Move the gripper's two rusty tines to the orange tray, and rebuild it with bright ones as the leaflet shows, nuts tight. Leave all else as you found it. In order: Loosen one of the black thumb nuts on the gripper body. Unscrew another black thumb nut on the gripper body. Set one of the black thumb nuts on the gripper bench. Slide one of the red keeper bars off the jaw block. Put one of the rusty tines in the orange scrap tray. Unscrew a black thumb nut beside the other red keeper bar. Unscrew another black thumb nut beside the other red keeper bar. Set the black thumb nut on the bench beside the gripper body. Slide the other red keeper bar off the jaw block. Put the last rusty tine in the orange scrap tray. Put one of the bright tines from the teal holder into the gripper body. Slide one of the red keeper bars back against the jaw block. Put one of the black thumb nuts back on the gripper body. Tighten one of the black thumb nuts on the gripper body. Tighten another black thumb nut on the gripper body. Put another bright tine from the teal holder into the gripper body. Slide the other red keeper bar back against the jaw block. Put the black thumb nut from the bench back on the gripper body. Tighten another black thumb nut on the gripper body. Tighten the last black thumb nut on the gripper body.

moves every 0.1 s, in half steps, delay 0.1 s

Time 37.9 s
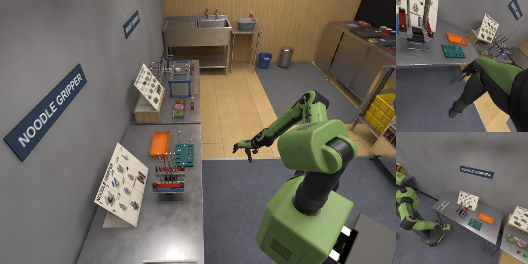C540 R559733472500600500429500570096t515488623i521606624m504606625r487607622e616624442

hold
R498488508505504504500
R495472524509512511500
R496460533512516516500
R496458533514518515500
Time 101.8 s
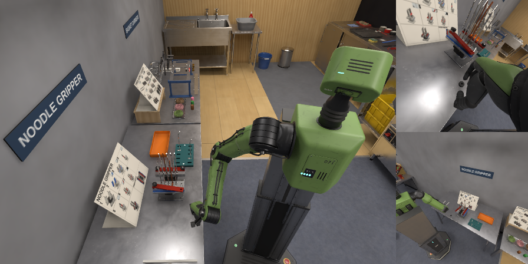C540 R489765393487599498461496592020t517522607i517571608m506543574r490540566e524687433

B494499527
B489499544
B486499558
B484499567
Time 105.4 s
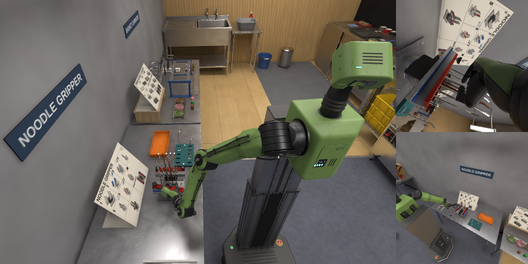C540 R455749440505512599400500505002t518534606i518560608m507543574r490540566e505678415

hold
hold
R501500497
hold
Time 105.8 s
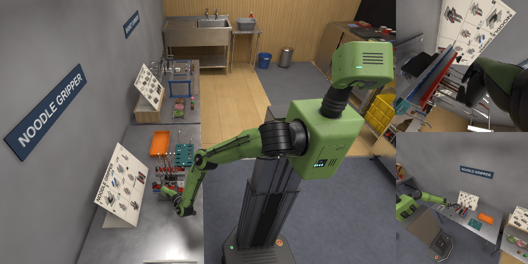C540 R455749440506512599400500506002t518534606i518560608m507543574r490540566e505678415

hold
hold
R503504517
R504506535
R507506543498500501500
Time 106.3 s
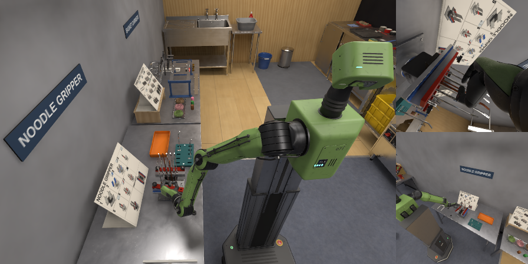C540 R455749443506512599400500506002t518534606i518560608m507543574r490540566e505677416

R505506539
R503504533
R502502527
R502502515
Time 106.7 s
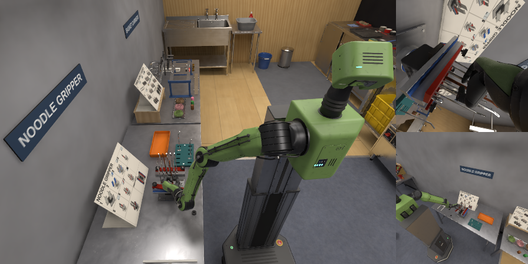C540 R456750450506513599400500506002t518534606i518560608m507543574r490540566e506677419

hold
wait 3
Ri500501499
hold
R501502502500500500500
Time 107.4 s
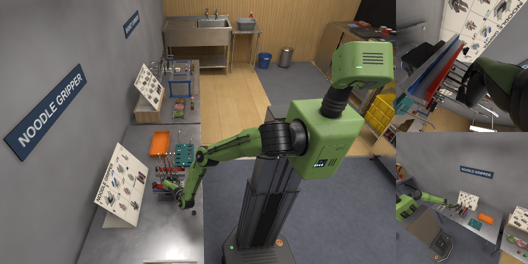C540 R456750451506513599400500506003t518534606i518560607m507543574r490540566e507677419

hold
Ri500500501
hold
hold
Rt500504500i501495500
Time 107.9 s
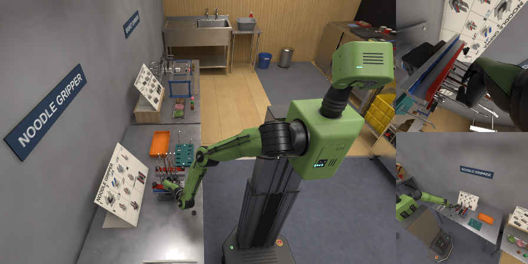C540 R456751451506513599400500506003t518534606i518560608m507543574r490540566e507677419

hold
Ri501495500
Rt500502500i500495500
Rt500497500i499500500
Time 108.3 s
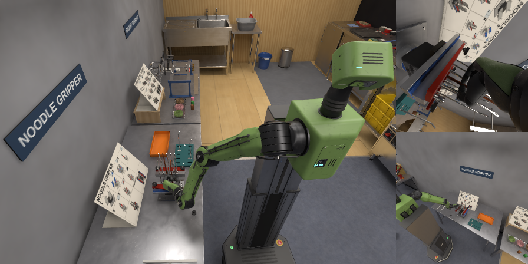C540 R456751451506513599400500506000t518537606i519555608m507543574r490540566e507677419

Rt500499499i500498498m500500499r500500499
Rt500502498i501497497m500500497r500500497
Rt500504498i501496498
Rt500503499m500500497r500500497
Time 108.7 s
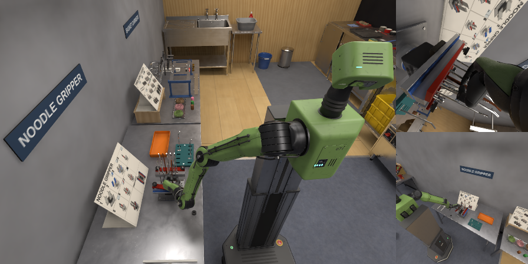C540 R456751451506513599400500506000t518537605i519553607m507543572r490540564e507677419

Rt500503499m500500497r500500497
R500496500i500497499m500500497
R501490497504500500500m500500497r500500497
R501486497507500500500t500504499m500500497r500501497
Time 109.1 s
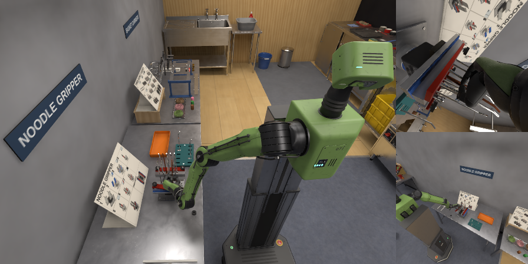C540 R456750450506511599400500506000t518537606i519553607m507544568r490540560e506677419

R500484496507500500500i501496499m500500497
R500482496507500500500
R500480496507500500500i501496498m500501498r500501498
R500480493509500499500
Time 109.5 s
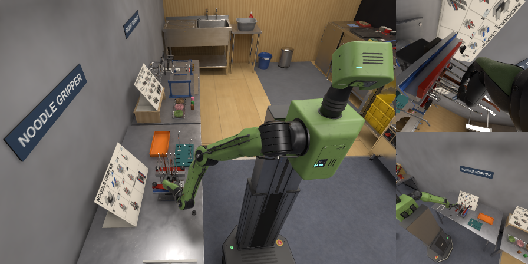C540 R456746450506507600400500506000t518537606i520553608m507544565r490541558e506676419

R500478488509500499500
R501478478509500499500
R500482469507500500500
R502488468
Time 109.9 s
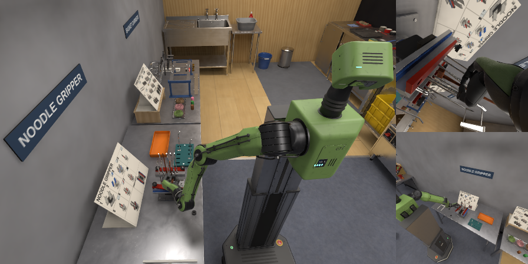C540 R456742446506502600400500506000t518537606i519553608m507545564r490542557e504675419

R502492476
R501494486
hold
hold
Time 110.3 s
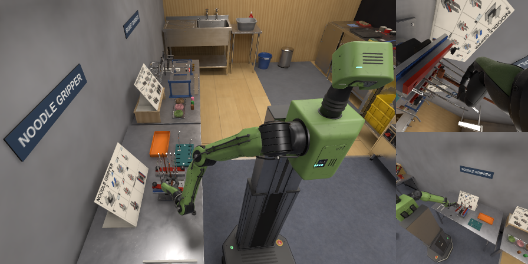C540 R456741442506501600400500506000t518537606i519553608m507545564r490542557e503674418

hold
hold
hold
hold
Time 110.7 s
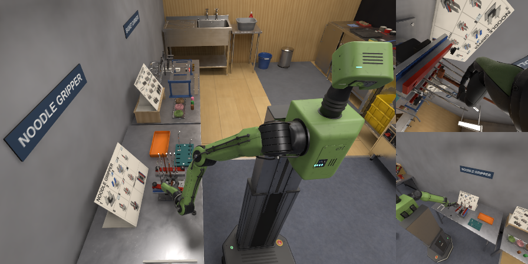C540 R456741442506501600400500506000t518537606i519553608m507545564r490542557e503674418

R492498491500498500500
R482494481496496500500t501505498m500500499r500501500
R472494468494492501500
R466494458491490501500
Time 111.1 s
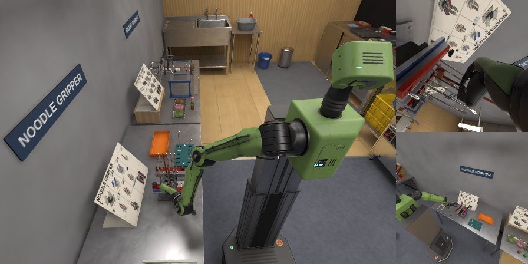C540 R452740438502504600400499502000t518537607i519553608m507545564r490543557e502674416

R457494444488488500500
R452494431488488500500
R447494415487488498500
R443494404486488497500
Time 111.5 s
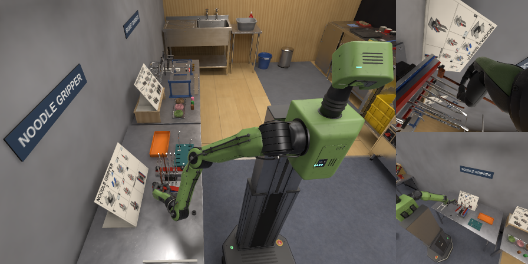C540 R441739423494512599400500494000t518537607i519553608m507545563r490543557e498672410

R440488396488490495500
R438476392491494496500
R438462395493498497500
R437446402496500498500
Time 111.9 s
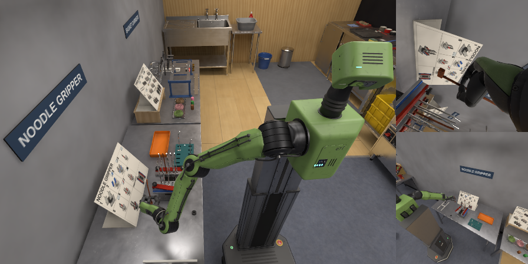C540 R430735404491518598400502490000t518537607i519553608m507545563r490543557e493671397

R437430414499502498500
R442418425500504500500
R449414437501506502500
R456416449501506502500
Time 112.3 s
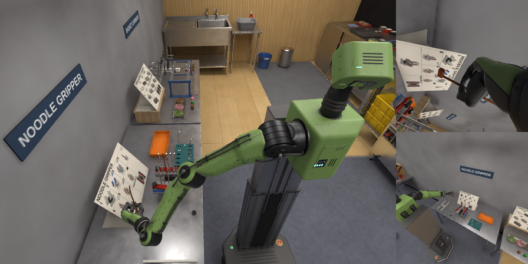C540 R418720388494518598400502493000t518537607i519553608m507545563r490543557e489666384

R463426457498504501500
R470434465
R475446470497502499500
R481458476
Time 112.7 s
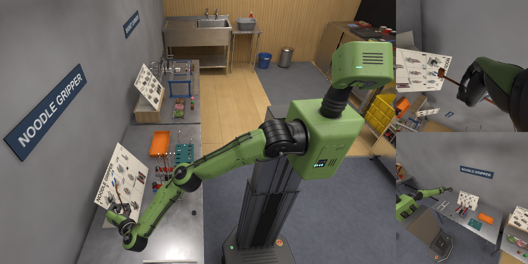C540 R411706380497519598400502496000t518537607i519553608m507545563r490543557e485660377

R487470482497500499500
R491482489
R496490493
R499496498
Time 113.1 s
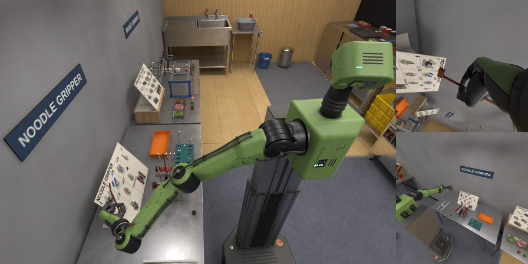C540 R409702377497521598400502496000t518537607i519553608m507545563r490543557e485658375

hold
hold
B498500500
B492500500
B482500501
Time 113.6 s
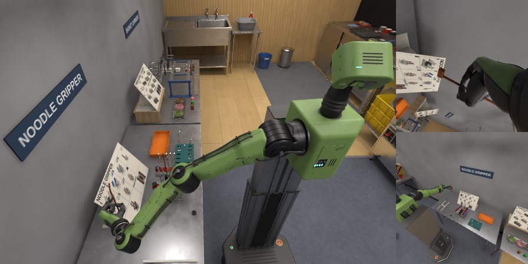C540 R408702378497520598400502496000t518537607i519553608m507545563r490543557e484658376

B472500502
B463500502
B455500502
B447500502
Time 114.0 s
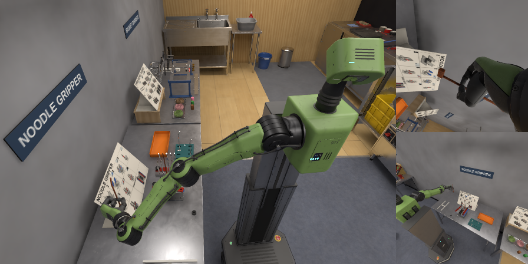C540 R407702391496520598400502495000t518537607i519553608m507545563r490543557e483658389

B440500503
B435500504
B431500505
B428500505
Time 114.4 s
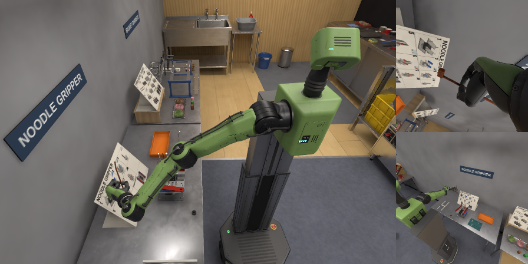C540 R405702412495520598400502495000t518537607i519553608m507545563r490543557e481658414

B426500505
B426499505
B427499505
B430500504
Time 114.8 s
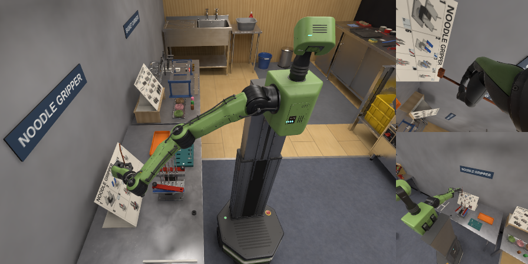C540 R402702442493521598400502493000t518537607i519553608m507545563r490543557e478658442

B434500502
B440500504
B446500504
B453500503
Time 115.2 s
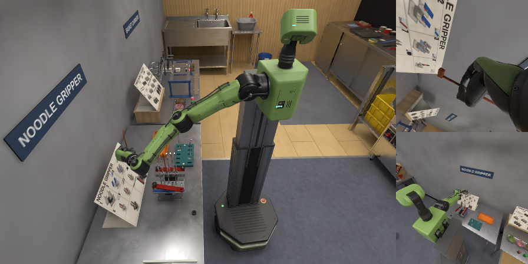C540 R399702466493521598400502492000t518537607i519553608m507545563r490543557e475658466

B460500503
B470500503
B479500501
B489500500
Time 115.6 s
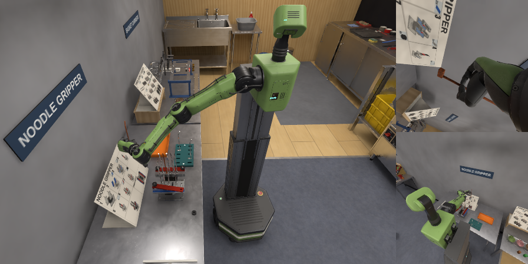C540 R398702479492521597400502491000t518537607i519553608m507545563r490543557e474658479

R502500492500500500500 B494500496
B491500486
B482500470
R497498511 B472501455
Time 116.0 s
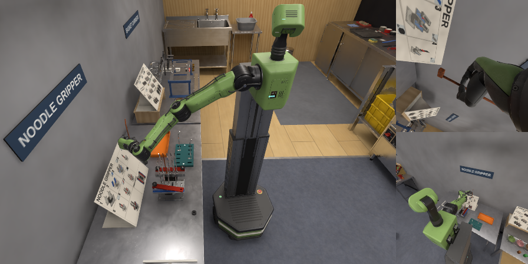C540 R397702484494520598400502494000t518537607i519553608m507545563r490543557e472658487

R496498521497502499500 B463502442
B456502432
B452503427
R504498500 B450503423
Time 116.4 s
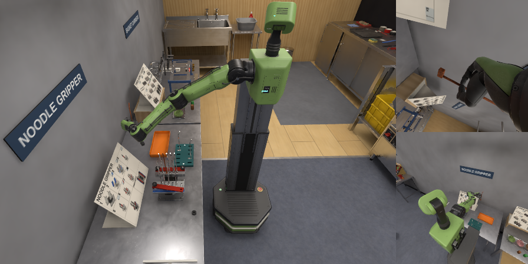C540 R393702534512521597401503511000t518537607i519553608m507545563r490543557e468658526

B450503423
B452503426
B456503431
B462502441
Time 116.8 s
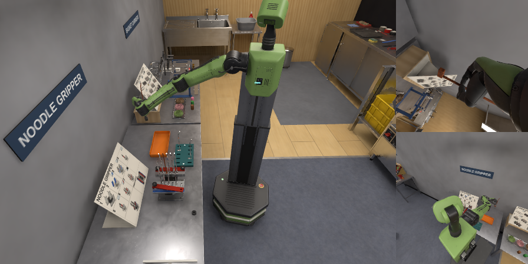C540 R402702603535521591406503535000t518538607i519553608m507545563r490543557e472658571

B469502454
R501496490 B478501468
R500498488 B489501483
R499498487
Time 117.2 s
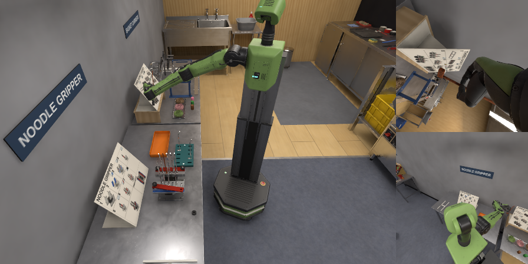C540 R411702631543522587410503544000t518538607i519553608m507545563r490543557e477658592

hold
hold
R501498502
hold
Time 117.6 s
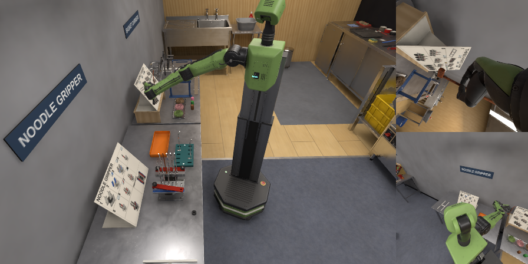C540 R411702629543521588410503544000t518538607i519553608m507545563r490543557e477658591

hold
hold
hold
B500500500
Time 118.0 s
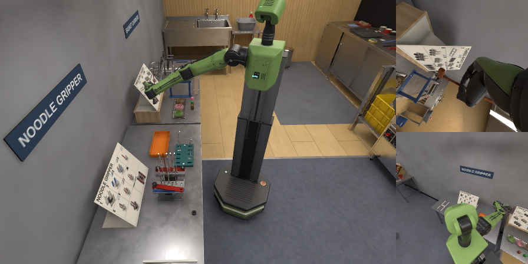C540 R411702630543521588410503544000t518538607i519553608m507545563r490543557e477658591

R501506502e500508500
R501518502e500520500
R502534499e500534500
R501546497e500544500
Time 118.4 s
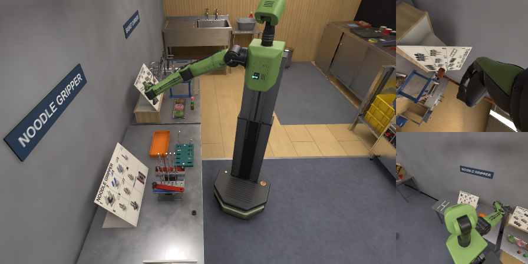C540 R411706630543522588410503544000t518538607i519553608m507545563r490543557e477661591

R499556498e502550499
R500556500e502550499
R500552500e500548500
R500546500e500546500
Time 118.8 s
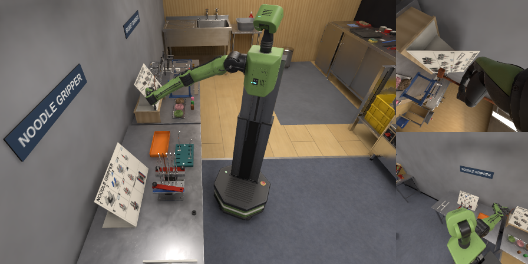C540 R411716630543522588410503543000t518538607i519553608m507545563r490543557e477672591

R499548498e500546500
R499546498e500546500
R499548498e500546500
R497546499e500546500
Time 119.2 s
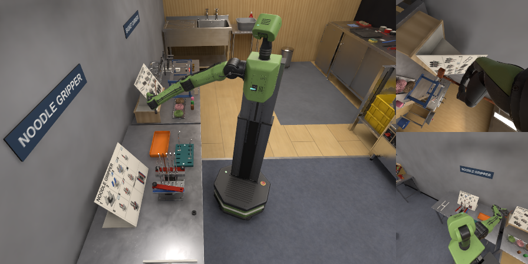C540 R411726630543522588410503543000t518538607i519553608m507545563r490543557e477682591

R498548501e500546500
R500548500e500548500
R499548498e500548500
R499540498e498544501
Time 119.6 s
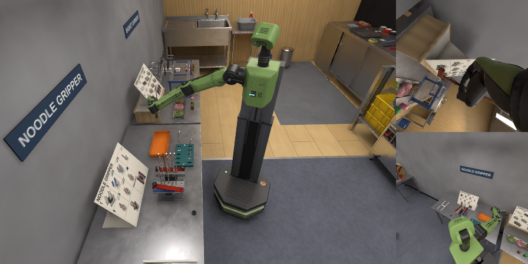C540 R411736630543522588410503543000t518538607i519553608m507545563r490543557e477692591

R499528498e497536499
R500514500e498518501
hold
hold
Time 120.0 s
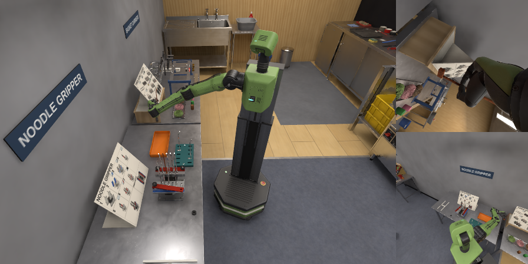C540 R411741630543521588410503544000t518538607i519553608m507545563r490543557e477696591

hold
hold
R496504493498498504500
R492508486497494507500
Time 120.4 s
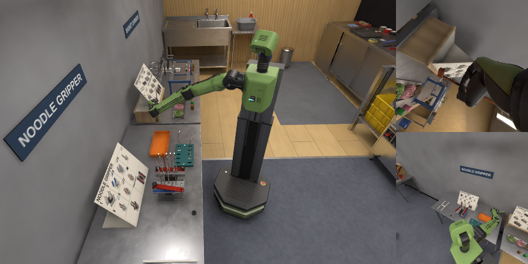C540 R411741630543522588410503544000t518538607i519553608m507545563r490543557e477696591

R487514478493490509500
R485520474491486512500
R481526467489482516500
R478530462487478517500
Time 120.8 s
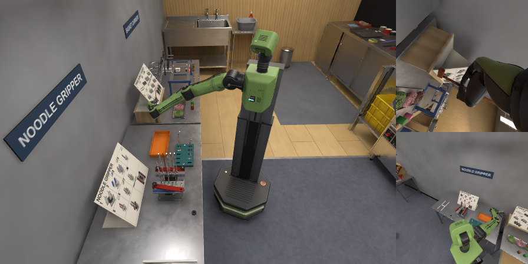C540 R408744625534529589407498536000t518538607i519553608m507545563r490543557e478697593

R474536453481476518500
R476540447477472520500
R478544439475470520500
R481544437472470519500
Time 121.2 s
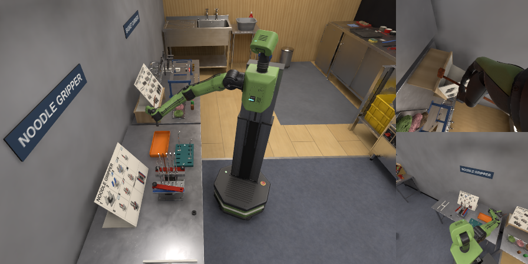C540 R402752615513544589403488520000t518538607i519553608m507545563r490543557e480698596

R482540434469470518500
R484538433466472518500
R487534431465472516500
R493532430463474513500
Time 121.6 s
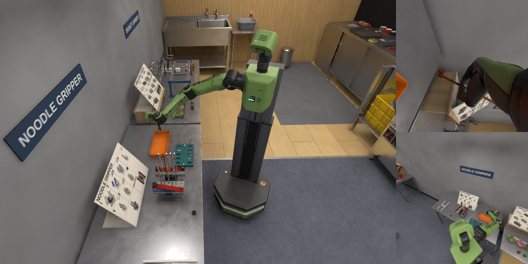C540 R397761601489563577402478504000t518538607i519553608m507545563r490543557e481698599

R498528429462474511500
R499524428461474509500
R504522428461476505500
R508520428459478501500
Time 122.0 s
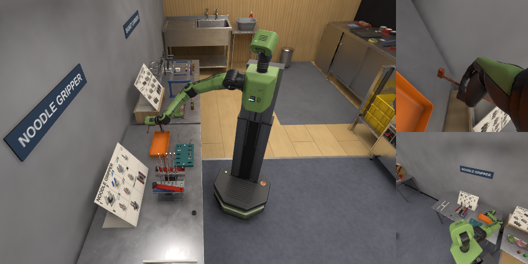C540 R396767586471579554405471492000t518537607i519553608m507545563r490543557e482695603

R513520427458480499500
R518518429457480495500
R526520434458480492500
R532518437459482490500
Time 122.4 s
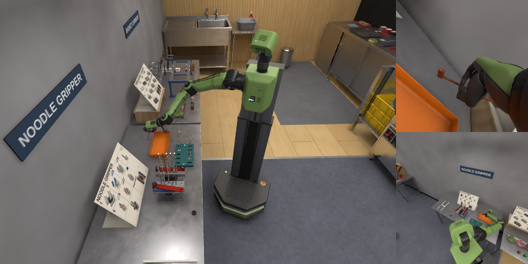C540 R399772568467592520406469487000t518537607i519553608m507545563r490543557e482693605

R535520445461486486500
R537520453466488485500
R536520462470490485500
R535518470475492485500
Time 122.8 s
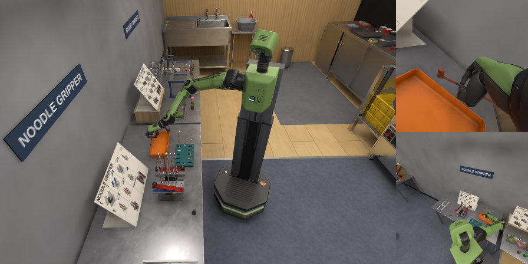C540 R406776557475597494404475486000t518537607i519553608m507545563r490543557e482691607

R532518479480494486500
R527514486485496490500
R520510490490496492500
R515506494492498495500
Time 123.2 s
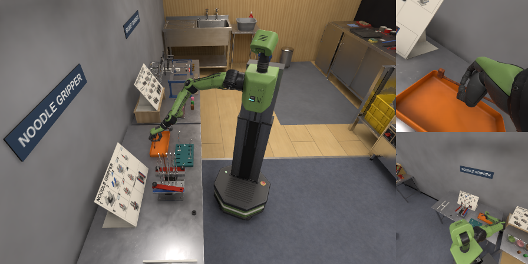C540 R412780553483597482403481485000t518537607i519553608m507545563r490543557e483692608

hold
hold
R500498500500500500500
hold
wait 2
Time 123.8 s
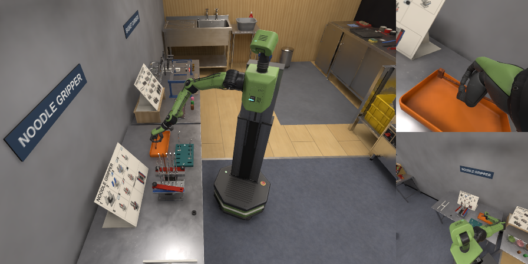C540 R413780552484597481403481485000t518537607i519553608m507545563r490543557e483692608

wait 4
R500508500497498499500
R500516504496496498500
R501526506496494498500
R502530508495494499500
R503536505
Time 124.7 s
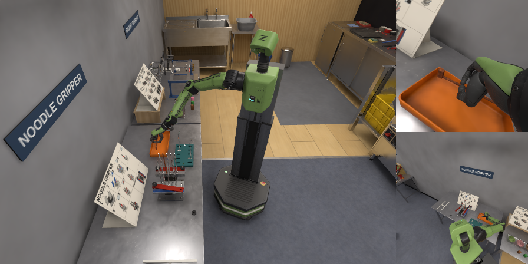C540 R413784553486597478403482482000t518537607i519553608m507545563r490543557e486697608

R501538502498498501500
R500534500
R499528498
R499522498
